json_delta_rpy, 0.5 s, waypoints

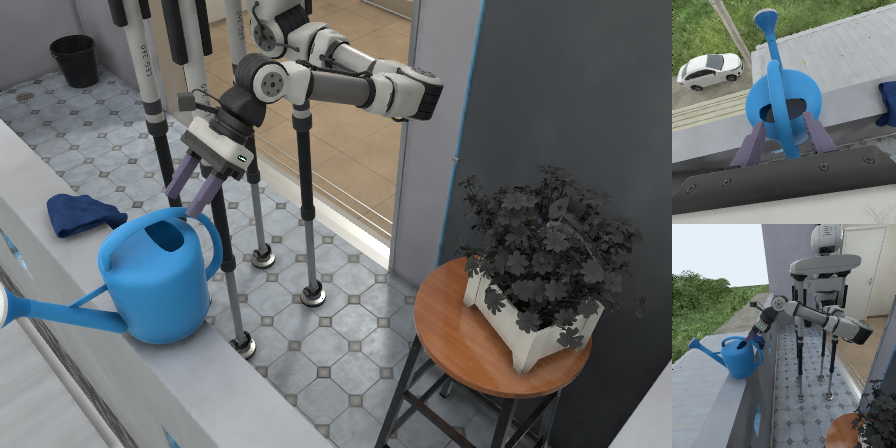R 548 -461 1126, -3 -75 -66, -100 4 -1, 52. Camera 1211 -782 1727, -52 51 -68, 70 71 0

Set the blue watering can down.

{"arm": {"position": {"x": 0.3, "y": -13.6, "z": 49.3}, "rotation": {"roll": 14.7, "pitch": -0.8, "yaw": -0.1}, "grip": 0.97}}
